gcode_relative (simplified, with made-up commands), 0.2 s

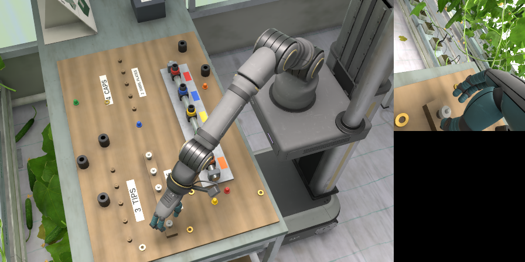R 556 311 67, 0 0 -100, 91 42 0, 36, tips 12 15 105, 20 64 105, 5 64 105. Base. Camera 626 767 1135, -17 -54 -82, -95 30 0

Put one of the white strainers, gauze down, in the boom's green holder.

G91 G1 X-0.1 Y-1.9 Z-7.6 A0.0 B0.0 C0.0 S25.9
M100 (thumb) -0.2 5.6 -0.2
M100 (index) 0.0 -4.0 0.0
M100 (middle) 0.0 -4.8 -0.5
